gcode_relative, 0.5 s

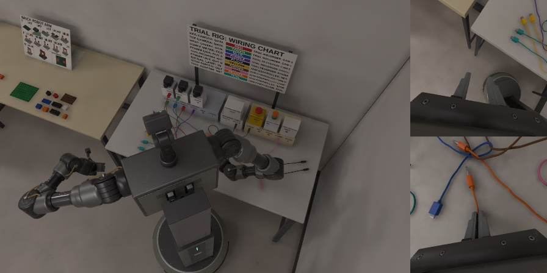R 248 -310 18, 49 -8 -87, -17 -99 0, 3. L 392 342 209, 34 -16 -93, -42 -91 0, 36. Base. Camera -498 65 1874, 44 -18 -88, -39 -92 -1

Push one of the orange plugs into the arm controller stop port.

T1 G91 G1 X0.3 Y0.0 Z-0.3 A-0.2 B-0.2 C0.0 S25.0
